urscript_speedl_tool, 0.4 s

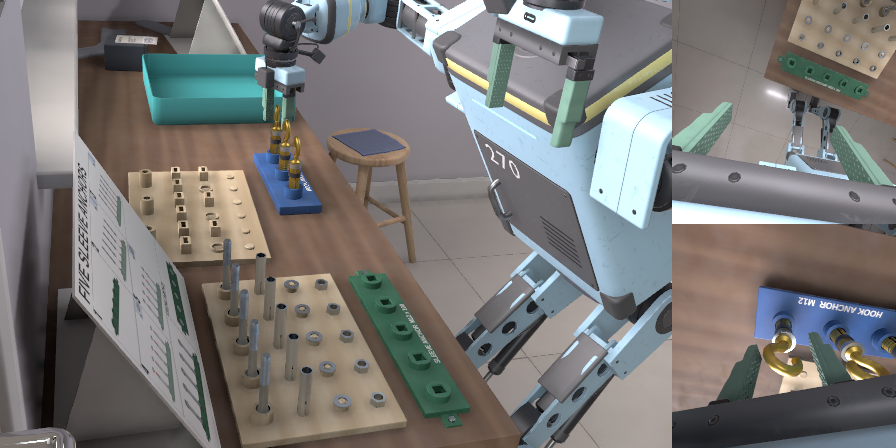R -72 574 1520, 0 100 0, 64 0 -77, 54. L 235 270 795, 0 100 0, -41 0 91, 110. Base. Camera 689, 4 47 88, 100 -9 0

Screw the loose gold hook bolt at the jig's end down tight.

speedl(in_tool([0.000, 0.000, 0.001, 0.00, 0.01, -0.93]), a=5) # right
rq_move(223) # right
speedl(in_tool([0.000, 0.000, 0.000, 0.00, 0.00, 0.00]), a=5) # left
rq_move(0) # left
set_base([0.000, 0.000, 0.000])
